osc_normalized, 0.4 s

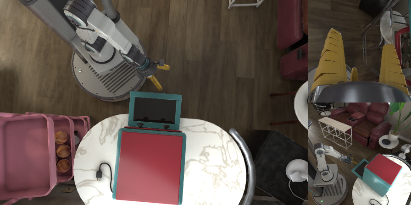R 411 130 718, 57 21 -80, 76 -50 41, 100. Camera 577 -41 1832, -8 6 -99, 65 76 -1

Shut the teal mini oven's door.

[0.004, -0.009, -0.061, -0.005, 0.037, -0.015, -1.00]
